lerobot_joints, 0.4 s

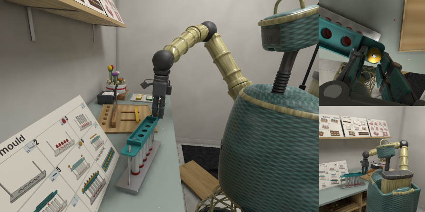R joints 142 22 65 121 133 68 68, 501 56 174, 1 1 -100, 19 -98 -1, 28. Torso joints 406. Base. Camera 282 745 474, 28 -89 -35, -94 -33 8
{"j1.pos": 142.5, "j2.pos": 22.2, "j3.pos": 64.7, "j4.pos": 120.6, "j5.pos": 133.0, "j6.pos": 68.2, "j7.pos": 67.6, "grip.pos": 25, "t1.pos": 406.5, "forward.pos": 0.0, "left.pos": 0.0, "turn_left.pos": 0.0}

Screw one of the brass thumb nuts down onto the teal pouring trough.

{"j1.pos": 139.4, "j2.pos": 24.0, "j3.pos": 68.0, "j4.pos": 120.8, "j5.pos": 130.3, "j6.pos": 70.8, "j7.pos": 53.4, "grip.pos": 39, "t1.pos": 406.4, "forward.pos": 0.0, "left.pos": 0.1, "turn_left.pos": 0.0}
